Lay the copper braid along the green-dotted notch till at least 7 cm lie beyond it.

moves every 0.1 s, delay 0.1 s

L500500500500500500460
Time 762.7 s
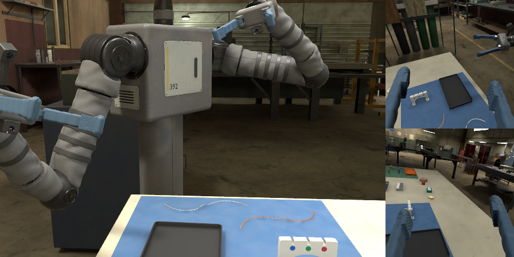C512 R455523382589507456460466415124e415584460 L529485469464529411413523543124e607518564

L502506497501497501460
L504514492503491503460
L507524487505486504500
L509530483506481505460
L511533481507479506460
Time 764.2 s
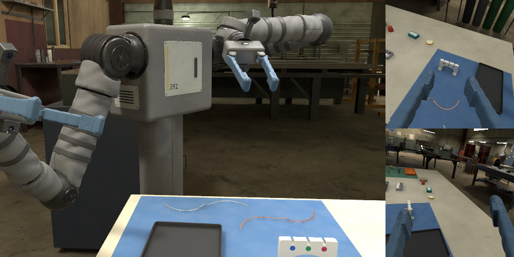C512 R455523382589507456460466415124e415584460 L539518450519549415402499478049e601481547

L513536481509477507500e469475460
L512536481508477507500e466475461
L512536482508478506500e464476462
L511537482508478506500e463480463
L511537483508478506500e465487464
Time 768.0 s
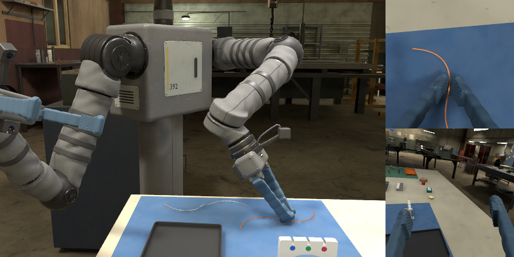C512 R455523382589507456460466415124e415584460 L553588430554582480465500406005e565500503

hold
L500495500
L500486500
L500473499500501500500
L500461498500504500500
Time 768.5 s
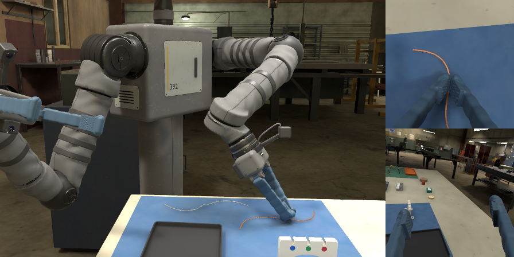C512 R455523382589507456460466415124e415584460 L554586430554582480465500406000e565499503

L499456496500509500500
L499460495499515499500
L498467493499520499500
L498473492499523499500
L498475490499524500500
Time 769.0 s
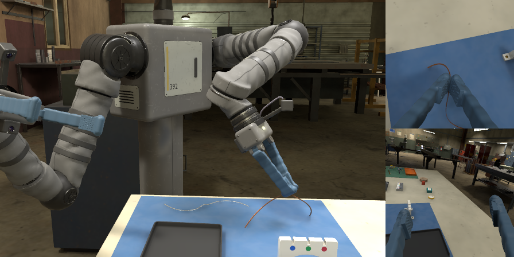C512 R455523382589507456460466415124e415584460 L553572428551581472453500412000e569488507

L498476488500525500500
L498478486500525500500
L498479484499525500500
L498481482499525499500
L498483480499525500500
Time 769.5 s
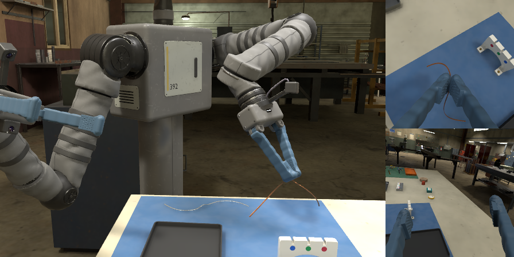C512 R455523382589507456460466415124e415584460 L553562423539581456426500433000e577484514

L497485478499525500500
L498487477499525500500
L497489476498525500500
L497490476498524500500
L497492475498524500500
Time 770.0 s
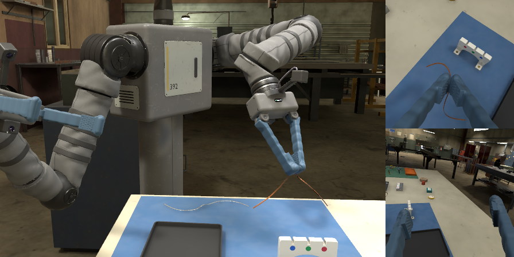C512 R455523382589507456460466415124e415584460 L551556415523580445408500462000e582485518

L497494475499525500500
L497495475499525499500
L497496476498524500500
L497497480498520500500
hold
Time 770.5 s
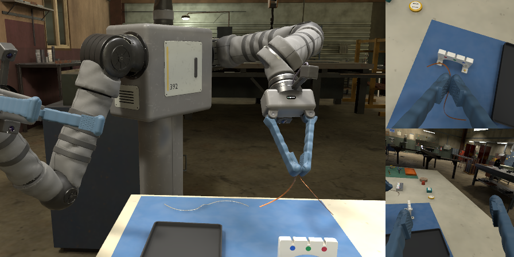C512 R455523382589507456460466415124e415584460 L550554405503580440400500495000e584490519

hold
L500499498
hold
hold
hold
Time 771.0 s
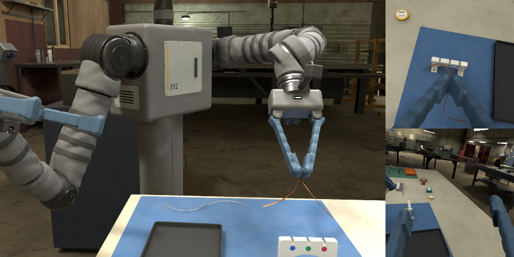C512 R455523382589507456460466415124e415584460 L550553402496579439400500506000e584492519

hold
hold
L499500491
L499500479
L498503463
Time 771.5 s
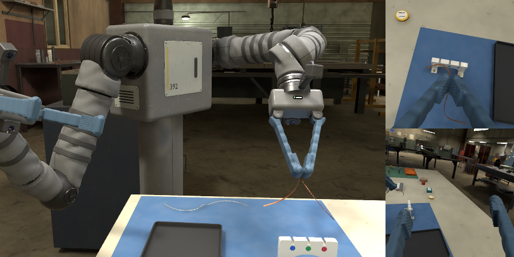C512 R455523382589507456460466415124e415584460 L550553401496579438400500506000e584492518

L497507452
L497519450
L497529454
L498535466
L499533477
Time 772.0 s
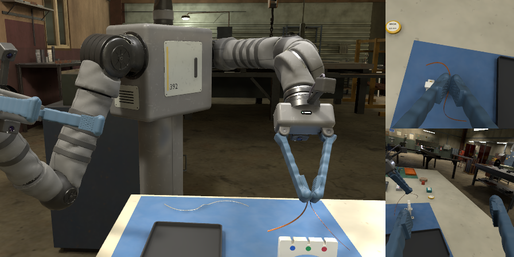C512 R455523382589507456460466415124e415584460 L548559383496579439400499506000e569499506

L500528487
L500522493
L500514497
hold
hold
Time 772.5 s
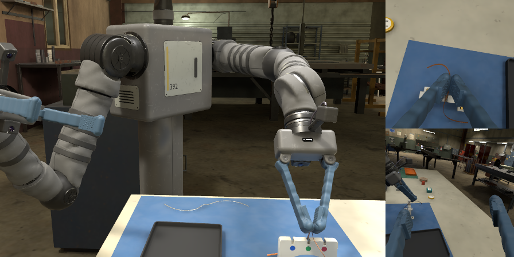C512 R455523382589507456460466415124e415584460 L548569379496579439400500506000e561507501

L500501499
hold
hold
L500500500
hold
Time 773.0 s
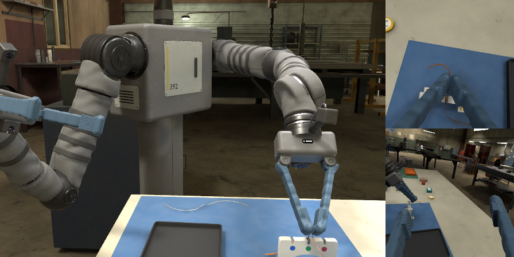C512 R455523382589507456460466415124e415584460 L548569378496579438400500506000e560508501

hold
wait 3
L500503500
L499505500
L499508500
L499508499
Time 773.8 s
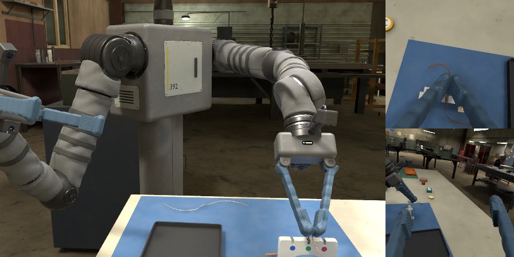C512 R455523382589507456460466415124e415584460 L548570378496579438400500506000e560508501

L500509499
L500509499
L500509500
L500509500
hold
